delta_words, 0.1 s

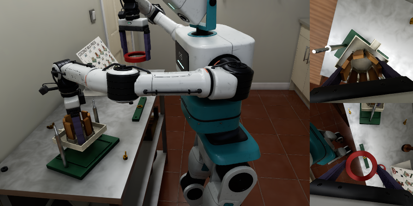R -107 338 1127, 0 100 0, -85 0 53, 115. L -325 531 811, 1 100 0, -33 0 94, 105. Base. Camera 641, -3 46 89, 100 7 0

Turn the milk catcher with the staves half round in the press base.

R right 1 up 1 close 10 L right 1 up 53 away 1 cw 1 close 11 B500500500
